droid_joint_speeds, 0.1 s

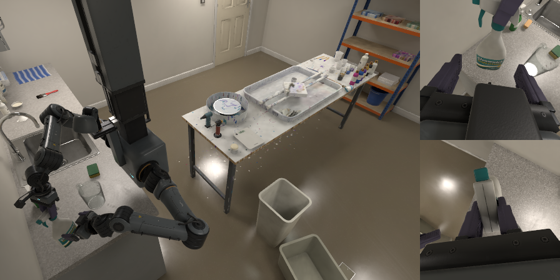R joints 139 -2 -108 79 -71 42 -35, 480 80 342, 18 10 -98, 50 -87 0, 28. L joints 129 86 -104 134 -43 22 100, 426 193 325, 43 -75 -50, -87 -50 0, 94. Torso joints 493. Base. Camera 386 954 1324, -51 -52 -68, -73 68 2

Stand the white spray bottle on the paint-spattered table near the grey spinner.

[0.00, 0.00, 0.00, 0.00, 0.00, 0.00, 0.00, 1.00, 0.00, 0.00, 0.00, 0.00, 0.00, 0.00, 0.00, 0.00, 0.000, -0.107, 0.090, 0.29]
